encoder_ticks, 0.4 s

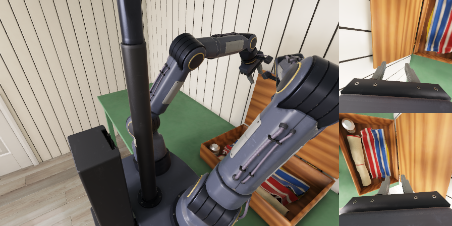R joints -22 19 5 91 -38 57 -50, 530 -114 407, 47 -1 -88, 88 -3 47, 30. L joints -59 45 -70 72 26 50 -97, 637 108 452, 62 -1 -78, -78 2 -62, 52. Torso joints 593. Base. Camera -181 -370 794, 46 70 -55, 84 -55 -1
1803,2262,2109,3083,1621,2702,1480,30,1379,2563,1249,2863,2347,2614,941,52,593,0,0,2048

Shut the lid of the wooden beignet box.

1765,2278,2120,3019,1610,2754,1497,27,1470,2610,1274,2724,2382,2642,946,49,594,0,0,2048
